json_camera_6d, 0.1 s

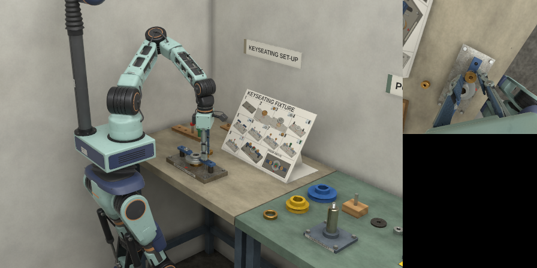R 17 75 2108, 1 92 40, -18 39 -90, 40. Base. Camera 988, -1 -92 -39
{"arm": {"position": [0.017, 0.075, 2.108], "rotation": [0.984, 0.062, -0.169, -0.180, 0.392, -0.902], "gripper": 0.040}, "base": [0.000, 0.000, 0.000]}

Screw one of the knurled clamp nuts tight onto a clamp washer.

{"arm": {"position": [0.017, 0.076, 2.107], "rotation": [0.979, -0.087, 0.182, 0.202, 0.388, -0.899], "gripper": 0.040}, "base": [0.000, 0.000, 0.000]}
